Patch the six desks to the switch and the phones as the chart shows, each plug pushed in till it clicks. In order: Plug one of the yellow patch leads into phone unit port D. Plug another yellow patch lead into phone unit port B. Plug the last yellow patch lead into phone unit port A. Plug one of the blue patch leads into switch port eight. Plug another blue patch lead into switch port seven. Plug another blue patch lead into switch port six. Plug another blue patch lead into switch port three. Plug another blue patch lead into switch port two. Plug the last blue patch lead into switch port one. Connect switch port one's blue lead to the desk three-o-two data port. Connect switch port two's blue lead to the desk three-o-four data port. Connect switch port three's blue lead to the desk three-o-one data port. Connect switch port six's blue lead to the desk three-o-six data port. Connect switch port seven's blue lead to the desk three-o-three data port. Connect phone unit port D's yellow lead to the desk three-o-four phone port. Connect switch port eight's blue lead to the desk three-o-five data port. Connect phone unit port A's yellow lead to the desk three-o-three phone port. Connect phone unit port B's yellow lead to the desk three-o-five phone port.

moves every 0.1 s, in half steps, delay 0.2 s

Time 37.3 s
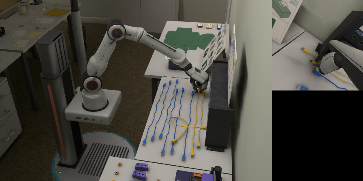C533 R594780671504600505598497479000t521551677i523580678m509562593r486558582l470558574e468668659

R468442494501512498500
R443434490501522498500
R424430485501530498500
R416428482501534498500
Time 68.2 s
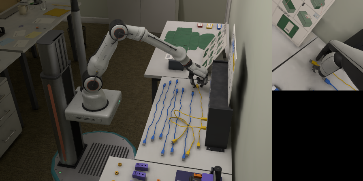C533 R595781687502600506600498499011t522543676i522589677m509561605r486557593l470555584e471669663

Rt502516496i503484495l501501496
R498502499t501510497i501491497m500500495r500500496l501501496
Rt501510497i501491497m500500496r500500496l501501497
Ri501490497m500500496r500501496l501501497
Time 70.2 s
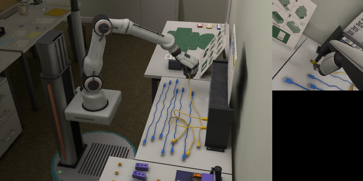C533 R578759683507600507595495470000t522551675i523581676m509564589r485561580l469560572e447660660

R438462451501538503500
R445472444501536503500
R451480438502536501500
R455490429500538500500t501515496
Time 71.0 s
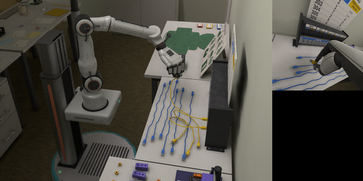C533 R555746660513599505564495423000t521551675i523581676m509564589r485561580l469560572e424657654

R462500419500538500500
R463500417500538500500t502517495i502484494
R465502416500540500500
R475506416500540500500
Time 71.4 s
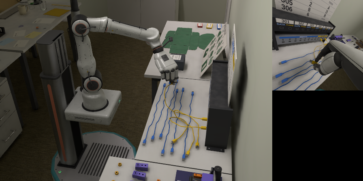C533 R547746642515599503541497409000t521551675i524580677m509564589r485561580l469560572e420658654

R486512413500538500500
R504520408500538500500
R522528405500536500500
R541536410499532502500
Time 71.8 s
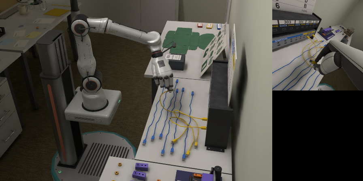C533 R541747624517599501513499401000t521551676i523580677m509564589r485561580l469560572e422657654

R555542414500528500500
R564544422498524499500
R565542428498522499500
R553534443498518499500
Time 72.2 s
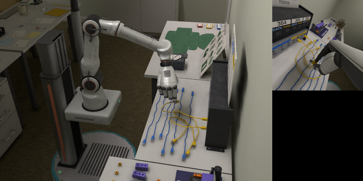C533 R549754605517599499490500401000t521551676i523580677m509564589r485561580l469560572e440658653

R536524459499512497500
R518510479
hold
R500498500498500499500
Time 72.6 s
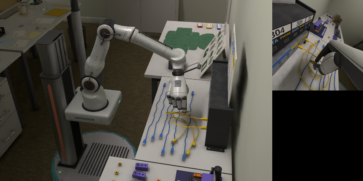C533 R560762593516599497477501403000t521551676i523580677m509564589r485561580l469560572e458663648

hold
R498500499498500499500
hold
hold
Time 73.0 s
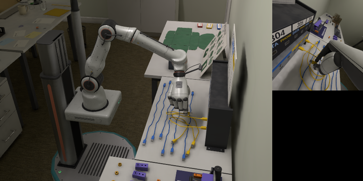C533 R561762592517599496476500403000t521551676i523580677m509564589r485561580l469560572e459664648

hold
hold
hold
R512498496500502500500
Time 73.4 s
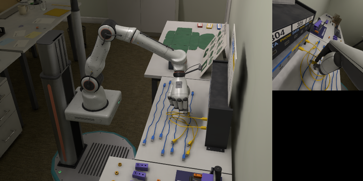C533 R561762592517598495476500403000t521551676i523580677m509564589r485561580l469560572e459664648

R529500492500504500500
R548500488500506500500
R559500485500506500500
R551500487500504500500
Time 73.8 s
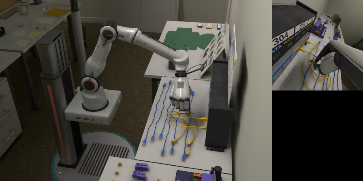C533 R565762591517598495474500403000t521551676i523580677m509564589r485561580l469560572e462665647

R535500489498504499500
R516496494
hold
hold
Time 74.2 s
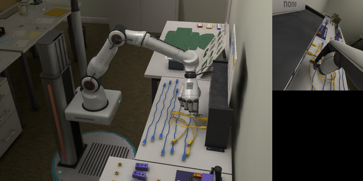C533 R575763588516599494471499404000t521551676i523580677m509564589r485561580l469560572e473671645

hold
hold
hold
R499500502
hold
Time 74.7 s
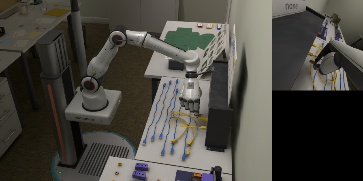C533 R576762588517598494470499404000t521551676i523580677m509564589r485561580l469560572e473671645

hold
hold
R507496497
R515496495503500499500
R519498496
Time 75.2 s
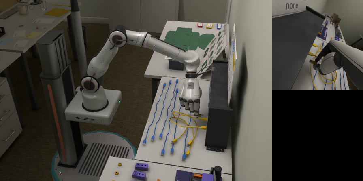C533 R576762588517598494470499404000t521551676i523580677m509564589r485561580l469560572e473671645

R518496495
R512496496
R509498496
R507498497
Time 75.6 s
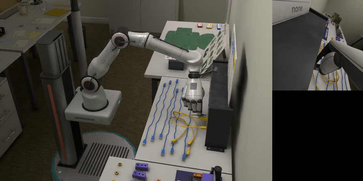C533 R580762587517598495470500404000t521551676i523580677m509564589r485561580l469560572e477673644

R507498497
hold
hold
R503498499t505517494
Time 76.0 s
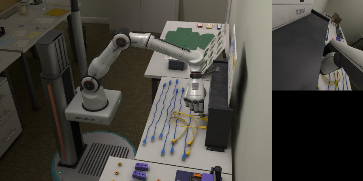C533 R582762586517598495470500405000t520551676i523580677m509564589r485561580l469560572e478674644

R506498499
hold
hold
R506500499
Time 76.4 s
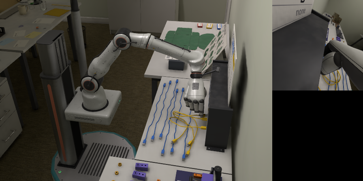C533 R582762586517599495470500405000t520552676i523580677m509564589r485561580l469560572e479675644

R507500497
R508498498
R506498499
hold
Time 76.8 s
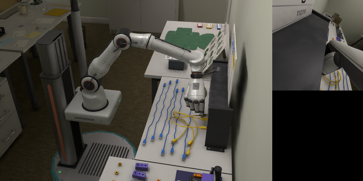C533 R583762586517598495470500405000t520552676i523580677m509564589r485561580l469560572e479675644

R503500499
hold
hold
hold
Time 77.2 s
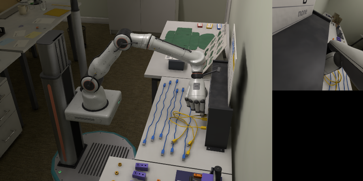C533 R583762586517598495470500405000t520552675i523580677m509564589r485561580l469560572e479676644

R500498500t504513496i502488496
Rt502504499i501496499
Rt500499500i500501500
Rt500499500i500501500
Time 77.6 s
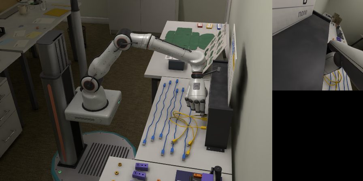C533 R583762586517598495470500405000t520552676i523581677m509564589r485561580l469560572e479675644

R498500499t500499500i499501500
Ri500501500
hold
R494500501499498494500t501500500
R490502501496498488500
